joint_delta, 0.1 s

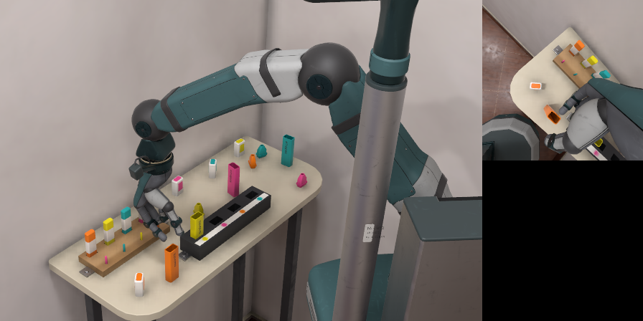R joints -62 34 90 59 15, 271 448 119, -43 -48 -77, 53 56 -64, 25, tips 15 19 125, 15 74 126, 6 44 74. Torso joints 574. Base. Camera -905 455 1083, 82 -10 -56, -10 -99 3

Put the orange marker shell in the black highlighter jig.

R501503503494504501t500500500 B500500500
